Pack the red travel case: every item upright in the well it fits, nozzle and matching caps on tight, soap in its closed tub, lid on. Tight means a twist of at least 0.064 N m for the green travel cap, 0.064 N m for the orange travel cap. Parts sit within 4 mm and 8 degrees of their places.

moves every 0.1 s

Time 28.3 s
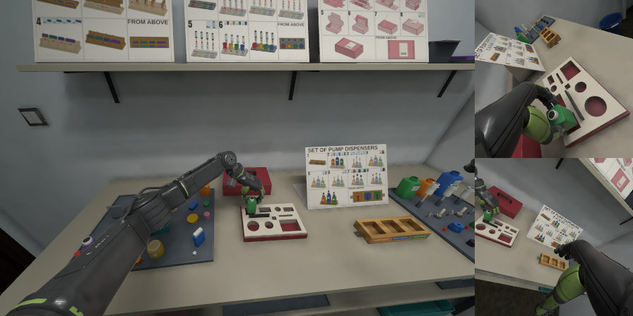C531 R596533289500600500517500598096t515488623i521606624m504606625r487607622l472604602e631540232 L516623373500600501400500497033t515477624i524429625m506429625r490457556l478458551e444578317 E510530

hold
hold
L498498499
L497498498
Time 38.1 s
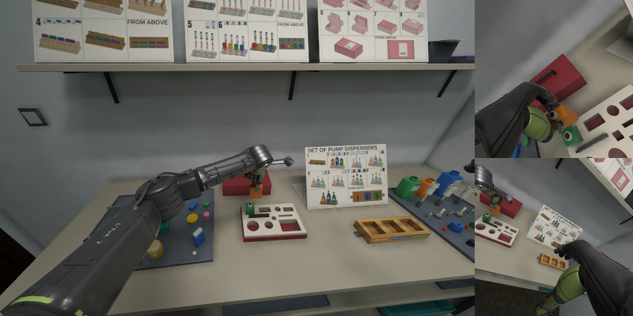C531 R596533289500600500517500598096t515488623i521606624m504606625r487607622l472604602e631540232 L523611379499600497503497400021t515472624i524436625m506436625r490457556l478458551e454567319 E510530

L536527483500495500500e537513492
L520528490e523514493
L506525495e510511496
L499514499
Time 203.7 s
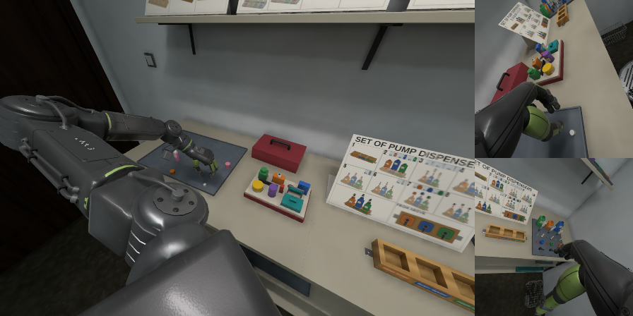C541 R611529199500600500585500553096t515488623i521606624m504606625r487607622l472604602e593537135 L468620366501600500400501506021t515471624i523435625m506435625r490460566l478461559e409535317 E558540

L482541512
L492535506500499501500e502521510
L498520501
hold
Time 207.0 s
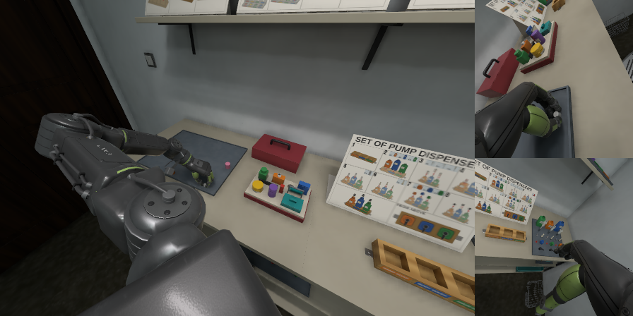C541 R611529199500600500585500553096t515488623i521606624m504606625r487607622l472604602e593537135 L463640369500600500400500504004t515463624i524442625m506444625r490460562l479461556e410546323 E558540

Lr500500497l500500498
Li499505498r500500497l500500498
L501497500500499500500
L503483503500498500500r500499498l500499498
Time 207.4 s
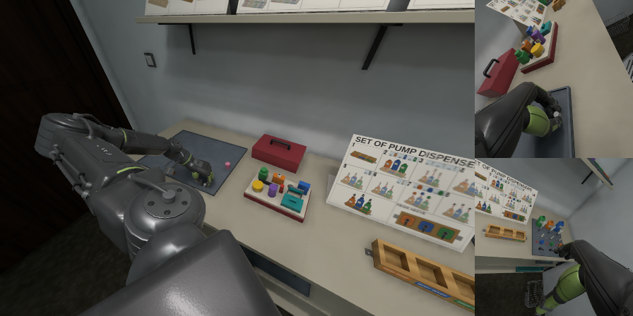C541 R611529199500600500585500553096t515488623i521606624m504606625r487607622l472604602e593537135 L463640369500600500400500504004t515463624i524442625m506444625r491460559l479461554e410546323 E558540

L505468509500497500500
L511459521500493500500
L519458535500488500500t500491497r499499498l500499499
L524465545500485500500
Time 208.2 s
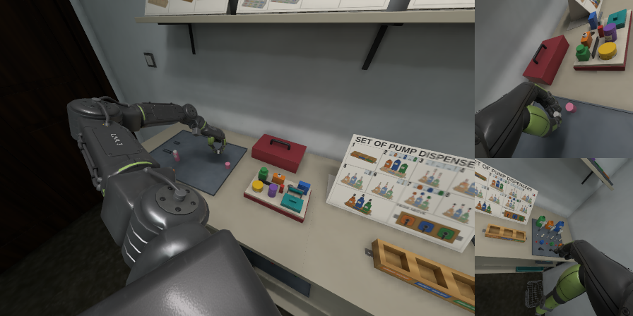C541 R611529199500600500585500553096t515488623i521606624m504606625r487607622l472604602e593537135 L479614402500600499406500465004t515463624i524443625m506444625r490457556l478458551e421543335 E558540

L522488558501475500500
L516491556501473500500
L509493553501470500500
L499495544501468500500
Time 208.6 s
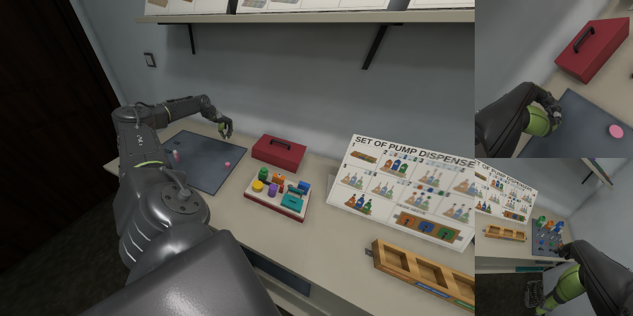C541 R611529199500600500585500553096t515488623i521606624m504606625r487607622l472604602e593537134 L486610427501600499428500431004t515463624i524443625m506444625r490457556l478458551e434551345 E558540

L488497534502468500500
L473497521502469501500
L461498508501469501500
L449499496501469500500
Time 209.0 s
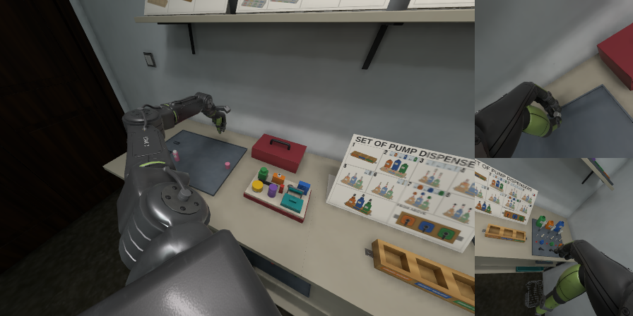C541 R611529199500600500585500553096t515488623i521606624m504606625r487607622l472604602e592537134 L476610437500600500468500405004t515463624i524443625m506444625r490457556l478458551e435553346 E558540

L443500486501470500500
L440500479501473500500
L441501476500476500500
L441503474500477500500
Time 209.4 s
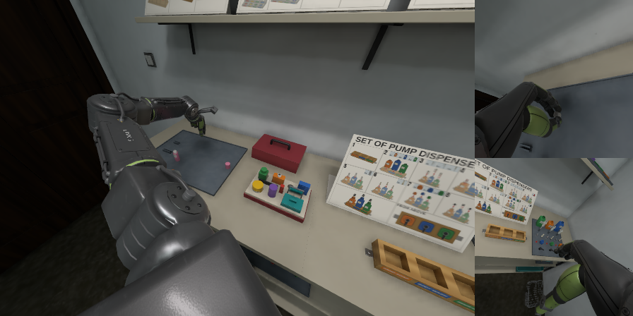C541 R611529199500600500585500553096t515488623i521606624m504606625r487607622l472604602e593537135 L454611431500600501504501400004t515463624i524443625m506444625r490457556l478458551e425540337 E558540

L442505472500478500500e483478478
L444506471500480500500
L448508473500482500500
L458512478499486500500
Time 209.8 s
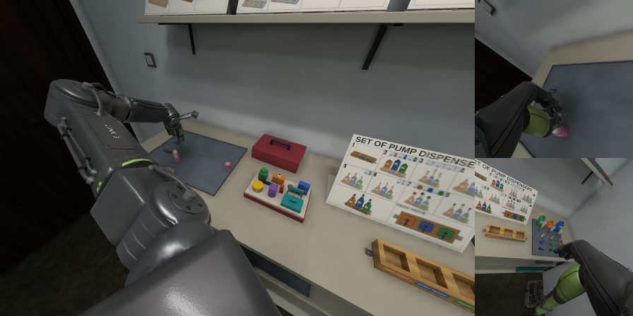C541 R611529199500600500585500553096t515488623i521606624m504606625r487607622l472604602e593537135 L426615418500600502539502408004t515463624i524443625m506444625r490457556l478458551e419531329 E558540

L472514485499491500500
L486509492500495500500
hold
L501499499
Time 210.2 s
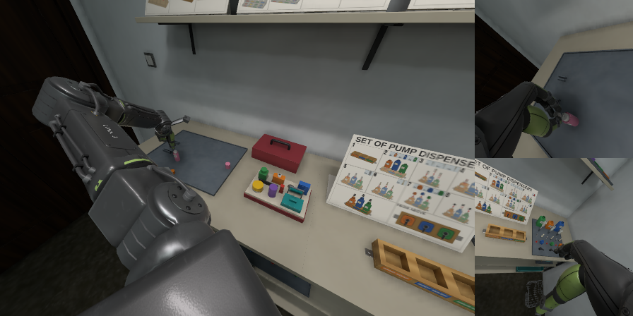C541 R611529199500600500585500553096t515488623i521606624m504606625r487607622l472604602e593537135 L418619414500600501547501412004t515463624i524443625m506444625r490457556l478458551e418531327 E558540

hold
hold
hold
L501504501499500500500
L501509502
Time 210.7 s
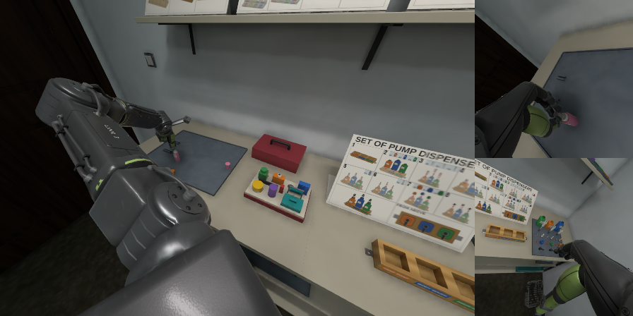C541 R611529199500600500585500553096t515488623i521606624m504606625r487607622l472604602e593537135 L418620415500600500547500412004t515463624i524443625m506444625r490457556l478458551e418531328 E558540

L501506501
L501501500
hold
Lt502492497i498507497
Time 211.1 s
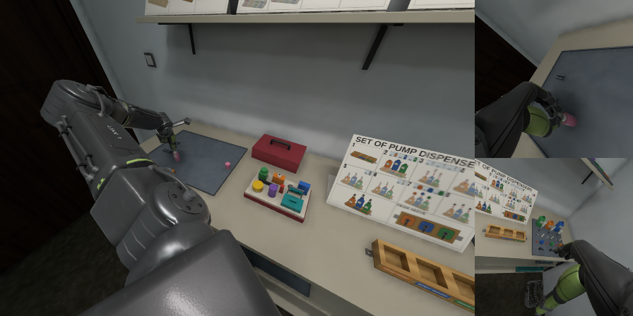C541 R611529199500600500585500553096t515488623i521606624m504606625r487607622l472604602e593537135 L418622415500600500547500412004t515463624i524443625m506444625r490457556l478458551e419532329 E558540

hold
hold
L501501499t502485495i498508497m500506497
L501504499t502482494i498509497m500507497
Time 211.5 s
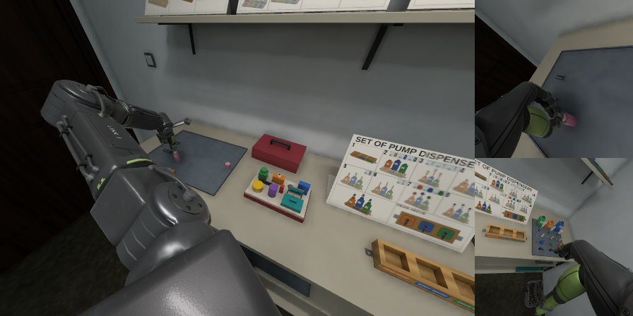C541 R611529199500600500585500553096t515488623i521606624m504606625r487607622l472604602e593537135 L418622415500600500547500412004t515463624i523443625m506445624r490457556l478458551e419532329 E558540

L500506499
L500506499i498510496
L501505499i498511496
hold
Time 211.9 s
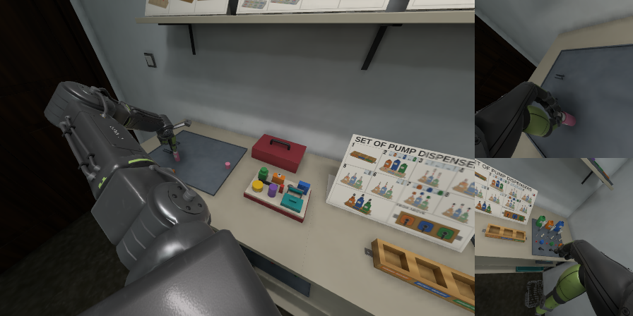C541 R611529199500600500585500553096t515488623i521606624m504606625r487607622l472604602e593537135 L418624415500600501547501412003t516462624i523443625m506445625r490457556l478458551e419533330 E558540

hold
L501507500
L501509499
L501509499
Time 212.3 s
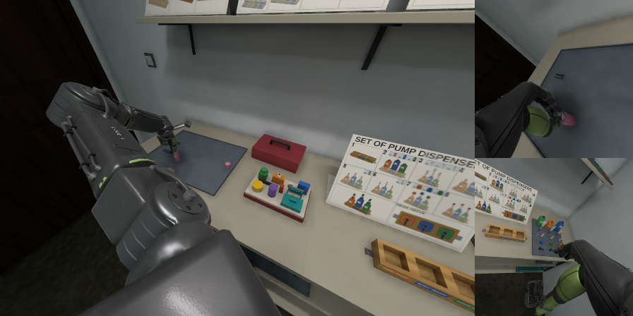C541 R611529199500600500585500553096t515488623i521606624m504606625r487607622l472604602e593537135 L418625415500600501547501412003t516462624i523442625m506445624r490457556l478458551e419534331 E558540

L501506499
L501501499
L501498499
L501494500t501484494
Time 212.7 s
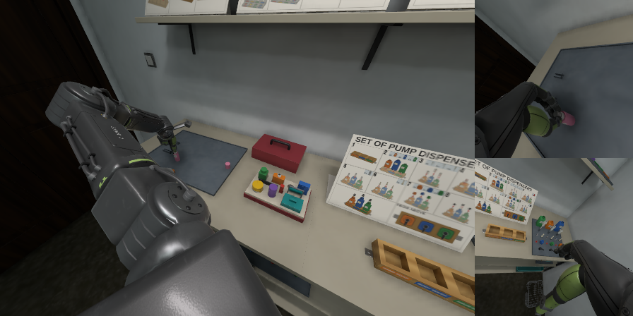C541 R611529199500600500585500553096t515488623i521606624m504606625r487607622l472604602e593537135 L418625415500600500547500412003t516462624i523442625m506445625r490457556l478458551e419534330 E558540

L501492500
L501493499
hold
hold
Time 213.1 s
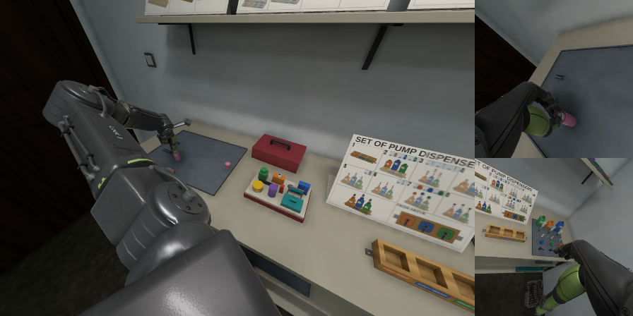C541 R611529199500600500585500553096t515488623i521606624m504606625r487607622l472604602e593537135 L418623415500600500547500412003t515462624i523442625m506445625r490457556l478458551e419533330 E558540

L500498499
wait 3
L500498499
hold
Lt500485494
hold
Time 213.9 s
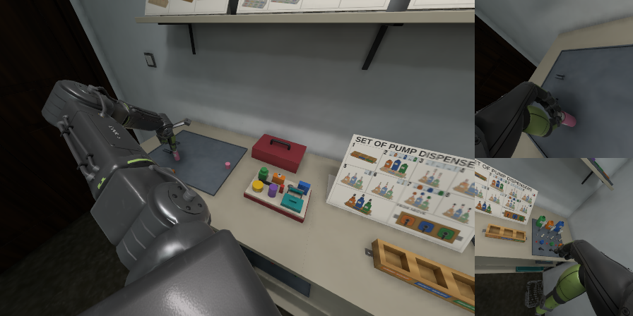C541 R611529199500600500585500553096t515488623i521606624m504606625r487607622l472604602e593537135 L418623415500600500547500412003t515462624i523443625m506445625r490457556l478458551e419533329 E558540

hold
hold
hold
L501502499
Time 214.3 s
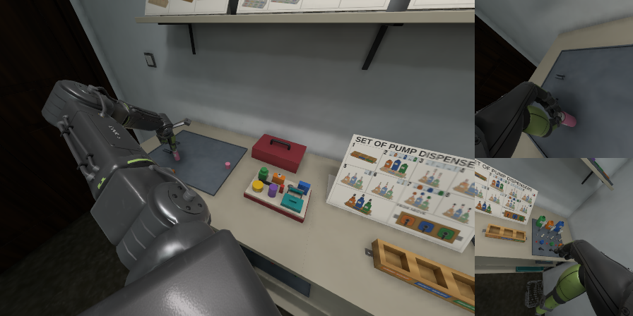C541 R611529199500600500585500553096t515488623i521606624m504606625r487607622l472604602e593537135 L418623415500600500547500412003t514462624i523443625m506445625r490457556l478458551e419533329 E558540

L501505499
hold
L500500499
hold
hold
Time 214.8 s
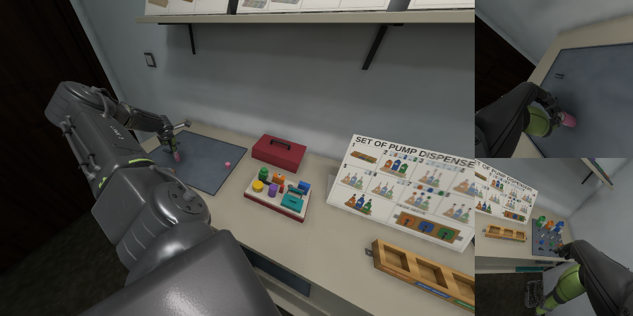C541 R611529199500600500585500553096t515488623i521606624m504606625r487607622l472604602e593537135 L418625415500600500547500412003t514462624i523443625m506445625r490457556l478458551e419533330 E558540

Lt501488496i499508497m500506497
Lt500496499i500503499m500502499
Lt500501500i500499500m500499500
Lt500503500i500496500m500497500
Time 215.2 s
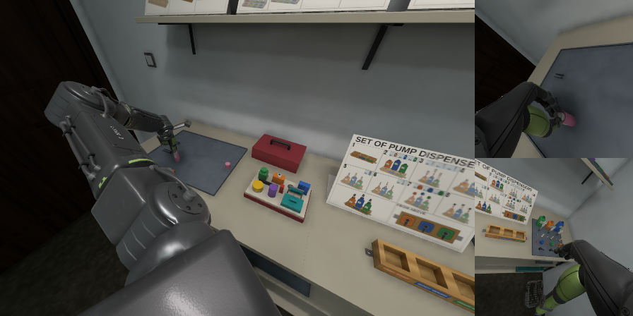C541 R611529199500600500585500553096t515488623i521606624m504606625r487607622l472604602e593537135 L418625415500600500547500412006t514464624i524442625m506444625r490457556l478458551e419533330 E558540

Lt500504500i500495500m500495500
Lt500506500i500494500m500492500r500502504l500502503
Lt500504500i500497500m500494500r500501504l500501503
Lm500497500r500502507l501502506
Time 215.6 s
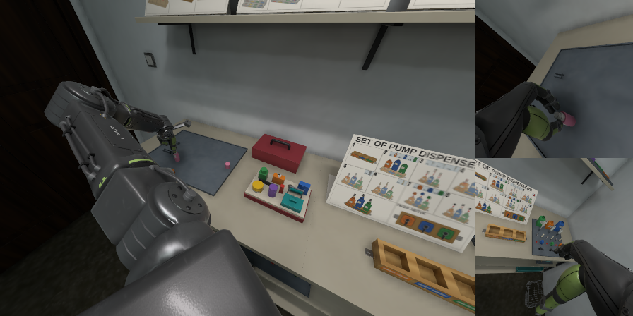C541 R611529199500600500585500553096t515488623i521606624m504606625r487607622l472604602e593537135 L418625415500600500547500412018t514469624i524436625m506436625r490458559l478459553e419533330 E558540

L501497499t501501500r500500504l500501503
L501491499r500500503l500500503
L501485498r500500502l500500502
L501484490500495500500r500500502
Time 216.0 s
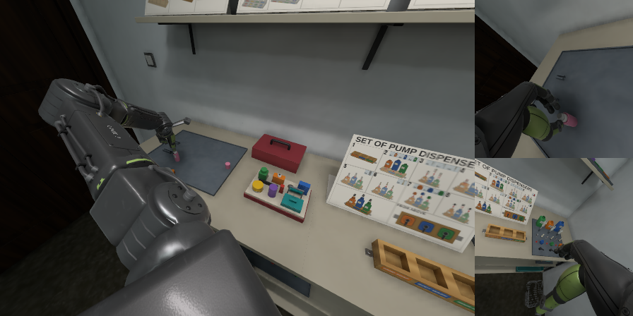C541 R611529199500600500585500553096t515488623i521606624m504606625r487607622l472604602e593537135 L418621414500600500548500412019t515470624i524436625m506436625r490459564l478460558e418532329 E558540

L501487479500488500500t500507500i500494500m500494500r500500502
L502492467500481500500l501500501
L502499458499475500500r500501501
L502513456499474500500r500501501
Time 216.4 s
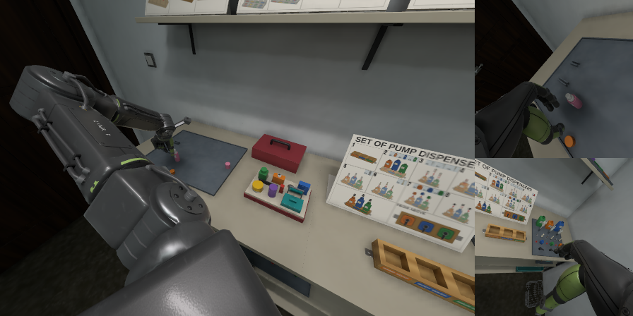C541 R611529199500600500585500553096t515488623i521606624m504606625r487607622l472604602e593537135 L418619399500600500572500431031t515477624i524430625m506430625r490459566l479460559e417525324 E558540

L502527461500477500500l500501501
L501534475500485500500
L501532489499493500500
L501519496
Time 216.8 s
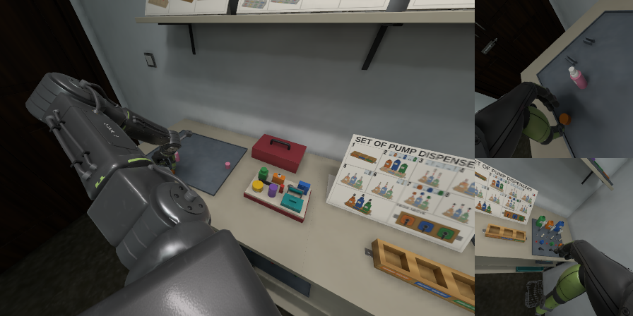C541 R611529199500600500585500553096t515488623i521606624m504606625r487607622l472604602e593537135 L419632390500600500584500446032t515477624i524430625m506430625r490460566l479461560e418529327 E558540

hold
L500499499
hold
L501500499500499500500
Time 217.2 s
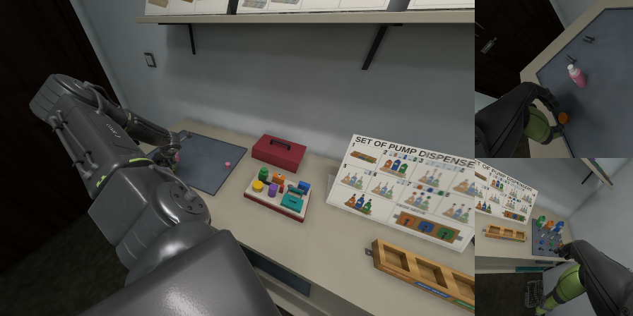C541 R611529199500600500585500553096t515488623i521606624m504606625r487607622l472604602e593537135 L419633390500600500584500446032t515477624i524430625m506430625r490460566l479461560e418530328 E558540

L501508499
L501516500
L501516501
L501511500
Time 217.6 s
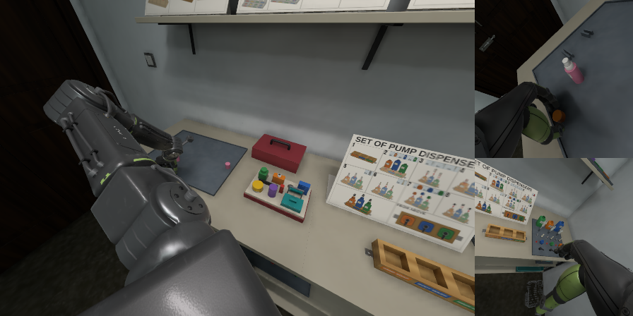C541 R611529199500600500585500553096t515488623i521606624m504606625r487607622l472604602e593537135 L419639390500600500585500447032t515477624i524430625m506430625r490460566l479461560e419533330 E558540

L501505499
hold
hold
Lt500496500i500504500m500505500
hold
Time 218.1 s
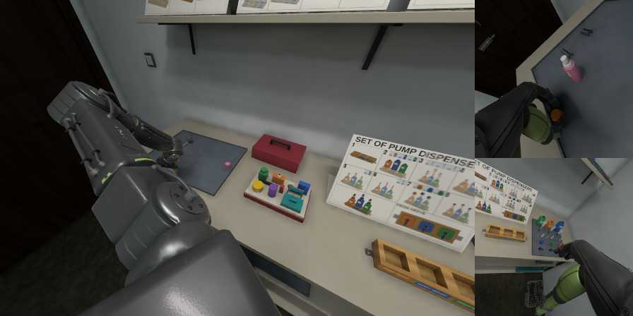C541 R611529199500600500585500553096t515488623i521606624m504606625r487607622l472604602e593537135 L419640390500600500585500447030t515476624i524431625m506431625r490460566l479461560e420534331 E558540

Li500504500m500505500
Lt500497500i500504500m500505500
Lt500497500i500504500m500505500
Lt500497500i500505500m500505500
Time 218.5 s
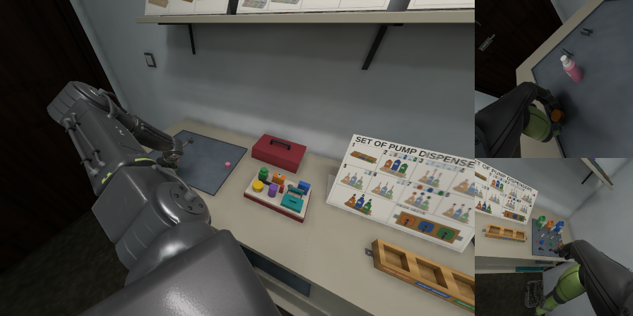C541 R611529199500600500585500553096t515488623i521606624m504606625r487607622l472604602e593537135 L419640390500600500585500447020t515472624i524436625m506438625r490460566l479461560e420534331 E558540

Lt500501500i500505500m499500500
Lt500495499i500502499m500502499
Lt501483495i499506497m500507496r500500497l501499498
Lt502478493i498507497m500509496
